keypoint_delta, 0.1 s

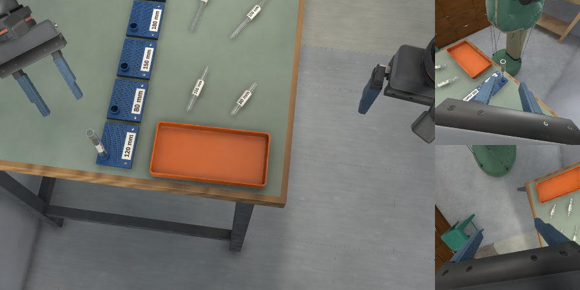R 259 613 272, 0 100 0, -97 0 26, 110. L -260 750 359, 42 63 -65, -88 13 -45, 50. Camera 1744, 0 94 35, 100 0 0

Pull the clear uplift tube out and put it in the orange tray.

R500500500500500500500500500 L495527499522476488516480501
